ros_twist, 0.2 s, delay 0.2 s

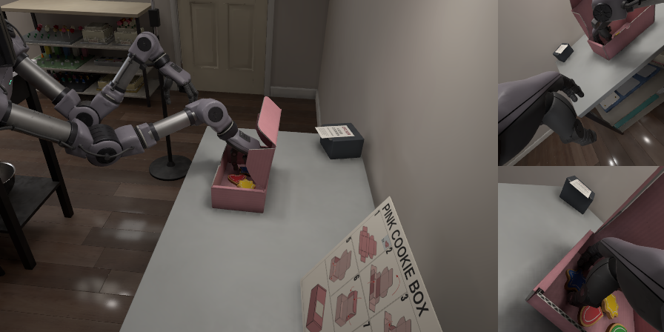R 703 -175 823, 0 0 -100, 95 -32 0, 56, tips 15 11 125, 24 82 125, 5 82 125, -11 40 66, -27 38 59. L 563 144 925, 0 0 -100, -84 55 0, 70, tips 15 -4 124, 24 -89 125, 5 -89 125, -11 -40 66, -27 -38 59. Base. Camera 345 -1122 1506, 30 77 -56, 94 -35 2

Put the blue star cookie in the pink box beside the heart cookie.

right_twist: {linear: {x: -0.002, y: -0.003, z: 0.156}, angular: {x: 0.00, y: 0.00, z: 0.02}}
right_gripper: {position: 0.057}
right_thumb: {thumb_x: 0.000, thumb_y: 0.000, thumb_z: 0.000}
right_index: {index_x: 0.000, index_y: 0.000, index_z: 0.000}
right_middle: {middle_x: 0.000, middle_y: 0.000, middle_z: 0.000}
right_ring: {ring_x: 0.000, ring_y: 0.000, ring_z: 0.000}
right_little: {little_x: 0.000, little_y: 0.000, little_z: 0.000}
left_twist: {linear: {x: 0.000, y: 0.000, z: 0.000}, angular: {x: 0.00, y: 0.00, z: 0.00}}
left_gripper: {position: 0.070}
left_thumb: {thumb_x: 0.000, thumb_y: 0.000, thumb_z: 0.000}
left_index: {index_x: 0.000, index_y: 0.000, index_z: 0.000}
left_middle: {middle_x: 0.000, middle_y: 0.000, middle_z: 0.000}
left_ring: {ring_x: 0.000, ring_y: 0.000, ring_z: 0.000}
left_little: {little_x: 0.000, little_y: 0.000, little_z: 0.000}
cmd_vel: {linear: {x: 0.000, y: 0.000}, angular: {z: 0.00}}
